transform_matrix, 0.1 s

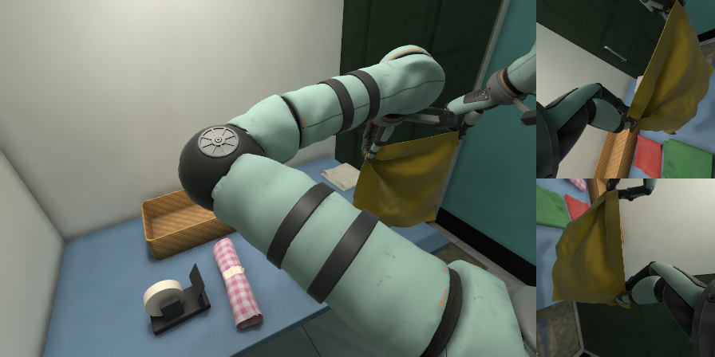R 430 -151 1079, 17 -32 -93, 88 47 -1, 0, tips 13 35 106, 18 41 105, 4 40 106. L 470 47 1077, 12 11 -99, -83 55 -4, 0, tips 12 -31 105, 17 -41 105, 3 -39 106. Base. Camera 88 427 1370, 77 -31 -56, -42 -91 -8
right matrix: -0.442 0.882 0.166 0.430 0.820 0.472 -0.325 -0.151 -0.364 -0.007 -0.931 1.079; gripper: 0.000; thumb: 0.013 0.035 0.106; index: 0.018 0.041 0.105; middle: 0.004 0.040 0.106
left matrix: -0.539 -0.834 0.117 0.470 -0.828 0.550 0.109 0.047 -0.155 -0.038 -0.987 1.077; gripper: 0.000; thumb: 0.012 -0.031 0.105; index: 0.017 -0.041 0.105; middle: 0.003 -0.039 0.106
base: 0.000 0.000 0.000

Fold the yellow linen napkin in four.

right matrix: -0.441 0.882 0.168 0.416 0.817 0.472 -0.332 -0.157 -0.372 -0.009 -0.928 1.075; thumb: 0.015 0.060 0.095; index: 0.015 0.025 0.098; middle: 0.004 0.032 0.102
left matrix: -0.488 -0.866 0.105 0.462 -0.861 0.498 0.105 0.041 -0.143 -0.039 -0.989 1.073; thumb: 0.015 -0.057 0.093; index: 0.016 -0.025 0.097; middle: 0.004 -0.030 0.100
